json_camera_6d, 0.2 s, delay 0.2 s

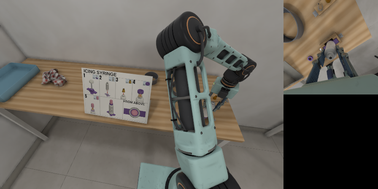R 392 66 691, -1 65 76, 86 39 -32, 43. Base. Camera 699, 0 -65 -76
{"arm": {"position": [0.392, 0.066, 0.691], "rotation": [0.504, -0.653, 0.565, 0.864, 0.385, -0.325], "gripper": 0.043}, "base": [0.000, 0.000, 0.000]}

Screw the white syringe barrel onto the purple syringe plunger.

{"arm": {"position": [0.393, 0.067, 0.690], "rotation": [0.904, -0.321, 0.284, 0.428, 0.686, -0.588], "gripper": 0.034}, "base": [0.000, 0.000, 0.000]}
